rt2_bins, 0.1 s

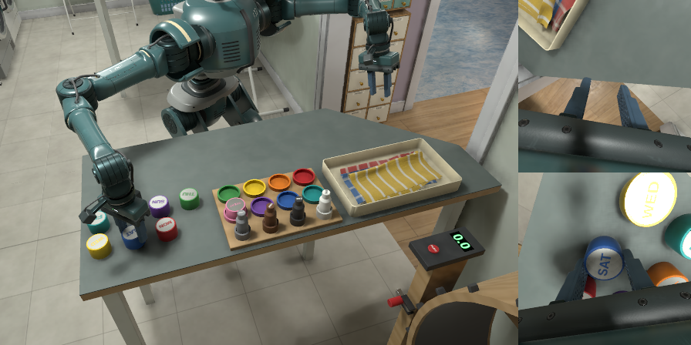R 328 -637 38, -1 0 -100, -97 -23 1, 50. L 544 158 144, 24 -1 -97, -97 5 -25, 39. Base. Camera 1006 -916 822, -50 55 -67, 75 66 -2

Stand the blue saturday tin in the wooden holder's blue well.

0 128 128 137 128 128 128 151 128 128 128 128 128 128 165 128 128 128
